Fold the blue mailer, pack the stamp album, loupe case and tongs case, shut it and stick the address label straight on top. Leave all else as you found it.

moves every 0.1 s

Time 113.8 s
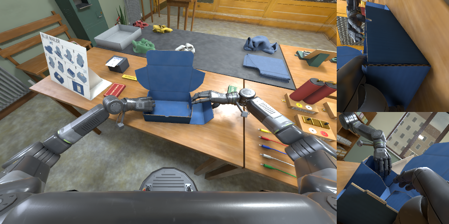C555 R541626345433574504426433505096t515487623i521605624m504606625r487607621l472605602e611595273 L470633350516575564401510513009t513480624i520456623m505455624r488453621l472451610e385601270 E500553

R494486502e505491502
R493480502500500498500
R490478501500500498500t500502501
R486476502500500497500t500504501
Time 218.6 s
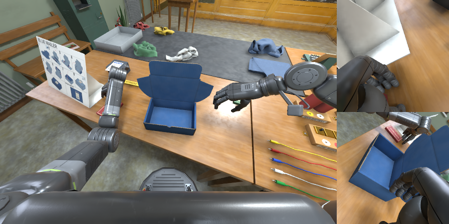C555 R556596319493599511404491525054t515512624i521582625m504581626r487582622l472584610e632554252 L411636374499600501596501471032t515479624i521435626m504429625r488433622l472395602e432611290 E500553

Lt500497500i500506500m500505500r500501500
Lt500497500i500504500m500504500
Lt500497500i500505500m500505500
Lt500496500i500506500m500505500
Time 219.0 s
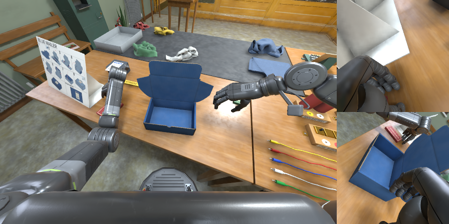C555 R556596319493599511404491525054t515512624i521582625m504581626r487582622l472584610e632554252 L412636374500600500596500471024t515477624i521441625m504435625r488434622l472395602e432611290 E500553

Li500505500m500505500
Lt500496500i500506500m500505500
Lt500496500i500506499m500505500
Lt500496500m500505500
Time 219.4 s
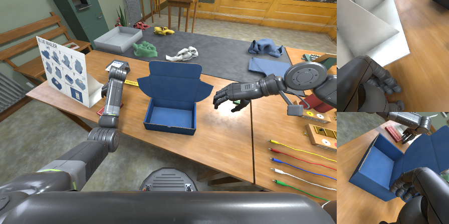C555 R556596319493599511404491525054t515512624i521582625m504581626r487582622l472584610e632554252 L412636374500600500596500471013t515473624i521447626m504441625r488434622l472395602e432611290 E500553

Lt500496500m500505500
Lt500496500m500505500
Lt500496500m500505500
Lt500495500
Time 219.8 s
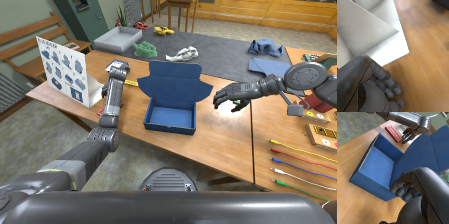C555 R556596319493599511404491525054t515512624i521582625m504581626r487582622l472584610e632554252 L412636374500600500596500471007t515470625i521450625m504448625r488434622l472395602e432611290 E500553

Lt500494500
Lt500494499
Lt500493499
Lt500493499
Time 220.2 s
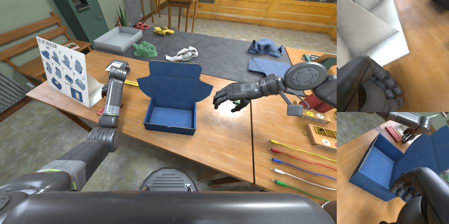C555 R555596319493599511404491525054t515512624i521582625m504581626r487582622l472584610e632554252 L412636374500600500596500471001t515466625i521450625m504449625r488434622l472395602e432611290 E500553

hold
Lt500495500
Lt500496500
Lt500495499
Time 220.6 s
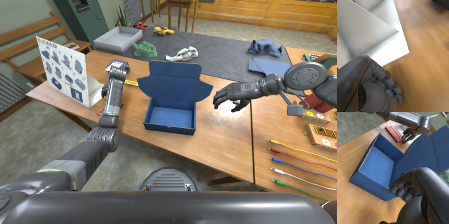C555 R555596319493599511404491525054t515512624i521582625m504581626r487582622l472584610e632554252 L412636374500600500596500471000t515461625i521450625m504449625r488434622l472395602e432611291 E500553

Lt500498499i500499500m500499500
L498499499t500513502i501485504m499485504r500490502
L498496499t500536502i501464504m500465505r500478502
L499491499t499549498i501453499m499449499r499463499
